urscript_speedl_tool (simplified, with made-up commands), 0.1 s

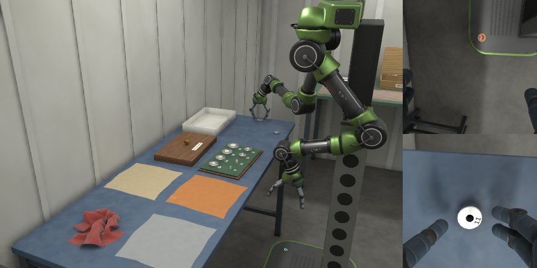R 361 793 2239, 4 100 -1, 96 -4 -29, 51, tips 0 -35 146, 12 34 146, -12 33 146. L 361 886 1411, -15 98 13, 86 20 -46, 126, tips 0 75 145, 12 -74 147, -12 -74 147. Base. Camera 1690, 0 38 93, 100 1 0

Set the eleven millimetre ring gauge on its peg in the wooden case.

right: speedl(in_tool([0.000, -0.002, 0.048, 0.00, 0.00, 0.00]), a=5)
right: rq_move(151)
right: set_thumb([0.000, 0.000, 0.000])
right: set_index([0.000, 0.000, 0.000])
right: set_middle([0.000, 0.000, 0.000])
left: speedl(in_tool([0.000, 0.000, 0.000, 0.00, 0.00, 0.00]), a=5)
left: rq_move(0)
left: set_thumb([0.000, 0.000, 0.000])
left: set_index([0.000, 0.000, 0.000])
left: set_middle([0.000, 0.000, 0.000])
set_base([0.000, 0.000, 0.00])
